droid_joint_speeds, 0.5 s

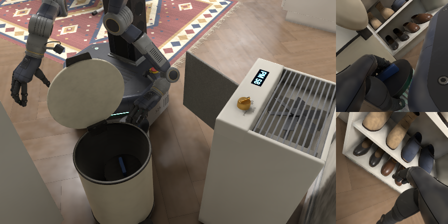R joints -42 7 1 91 -25 -70 44, 427 10 393, 0 0 -100, 100 0 0, 96, tips 15 -12 123, 21 106 124, 4 106 125, -13 107 122, -28 104 102. L joints 76 -14 24 53 62 -84 -145, 197 275 198, 42 -7 -91, -89 16 -42, 77, tips 16 -5 125, 21 -103 125, 4 -92 125, -13 -95 121, -27 -95 107. Torso joints 220. Camera 851 824 1076, -61 -37 -70, -53 85 1

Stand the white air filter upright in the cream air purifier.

[0.00, 0.00, 0.00, 0.00, 0.00, 0.00, 0.00, 0.00, 0.000, 0.000, 0.000, 0.000, 0.000, 0.000, 0.000, 0.000, 0.000, 0.000, 0.000, 0.000, 0.000, 0.000, 0.000, 0.04, -0.11, -0.07, 0.22, 0.09, 0.01, 0.15, 0.38, 0.002, -0.007, 0.000, -0.002, 0.002, 0.000, 0.000, 0.002, 0.000, 0.000, 0.005, 0.000, 0.000, 0.005, 0.001, 0.000]
